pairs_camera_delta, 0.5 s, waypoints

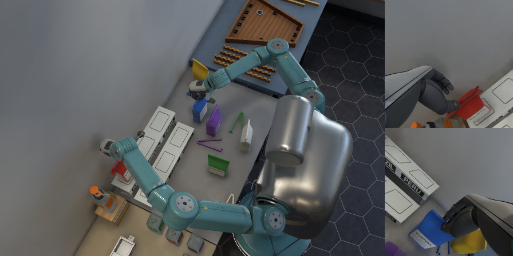R 27 -141 1696, 6 45 89, -90 -37 25, 2, tips 16 37 124, 21 54 125, 4 54 125. L -295 102 1419, 7 43 90, 90 37 -25, 28, tips 15 -25 125, 21 -69 126, 4 -68 126. Base. Camera 1641, -6 -45 -89

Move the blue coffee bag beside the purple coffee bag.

R: position x=+0 y=+2 z=+3 rotation rx=+0.0 ry=+0.2 rz=+0.3 grip=-2 thumb thumb_x=+1 thumb_y=+9 thumb_z=-3 index index_x=-1 index_y=-6 index_z=-2 middle middle_x=+0 middle_y=-4 middle_z=-2 | L: position x=+0 y=+0 z=+0 grip=+1 thumb thumb_x=+0 thumb_y=+1 thumb_z=+0 index index_x=+0 index_y=+0 index_z=+0 middle middle_x=+0 middle_y=+0 middle_z=+0 | base forward=+0 left=+0 turn_left=+0.0
